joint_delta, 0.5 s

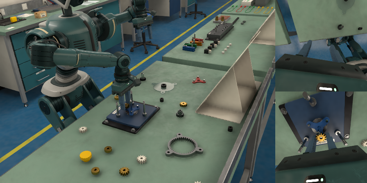R joints 108 39 -116 109 -81 71 65, 432 -157 51, 1 1 -100, 0 -100 -1, 32. L joints 149 96 -116 141 -73 104 29, 271 324 190, 19 -7 -98, -35 -94 0, 61. Torso joints 356. Base. Camera 1054 -1020 669, -48 75 -46, 86 51 -6

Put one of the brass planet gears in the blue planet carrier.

R495500498500495496501514 B500500500
